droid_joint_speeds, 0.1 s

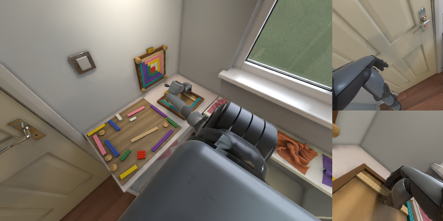R joints 7 29 14 62 -27 -66 85, 441 -699 37, -1 -26 -96, -1 -96 26, 26, tips 17 25 123, 25 68 124, 6 68 125, -13 40 66. L joints 1 45 24 119 49 -90 5, 495 472 289, 0 0 -100, -100 0 0, 96, tips 17 13 122, 29 -106 123, 6 -107 125, -18 -107 121. Torso joints 744. Base. Head -50 51. Camera 99 -58 693, 40 -49 -78, -77 -64 0

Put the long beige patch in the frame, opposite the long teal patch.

[0.06, 0.05, 0.00, -0.12, 0.02, 0.06, 0.00, 0.72, 0.000, 0.000, 0.000, 0.000, 0.000, 0.000, 0.000, 0.000, 0.000, 0.000, 0.000, 0.000, 0.00, 0.00, 0.00, -0.02, 0.00, 0.01, -0.01, 0.00, 0.000, 0.000, 0.000, 0.000, 0.000, 0.000, 0.000, 0.000, 0.000, 0.000, 0.000, 0.000, 0.000, 0.000, 0.000, 0.00, 0.00, 0.00]
